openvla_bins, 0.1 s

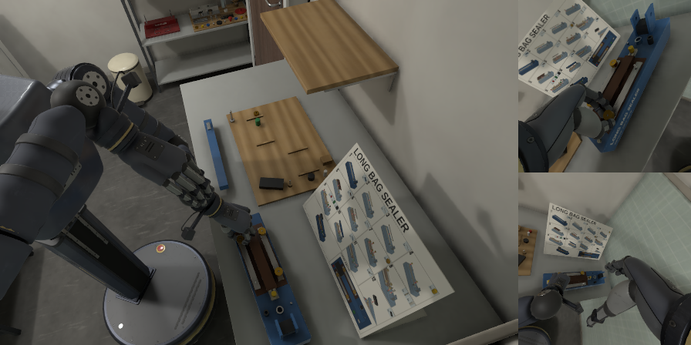R -153 22 614, 8 59 80, 95 20 -24, 96, tips 15 -12 123, 21 106 124, 4 106 125, -13 107 122, -28 104 102. L -55 190 917, 7 59 80, -97 -14 19, 12, tips 19 -32 124, 25 -61 125, 5 -56 124, -10 -43 56, -22 -42 51. Camera 931, -8 -59 -80

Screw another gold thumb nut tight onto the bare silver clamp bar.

128 128 128 128 128 128 255 128 128 128 128 128 128 128 128 128 128 128 128 128 128 128 128 128 128 127 132 133 0 127 128 128 128 128 128 128 128 128 128 128 128 128 128 128
